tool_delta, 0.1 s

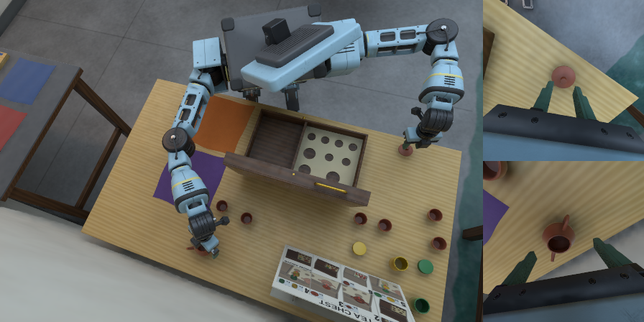R -268 1132 110, -18 97 -19, 69 -1 -72, 110. L 540 1161 478, 0 100 -1, 100 0 1, 38. Base. Camera 1222, -11 93 35, 99 11 0

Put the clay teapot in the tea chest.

R501498503500500500500 L500500502
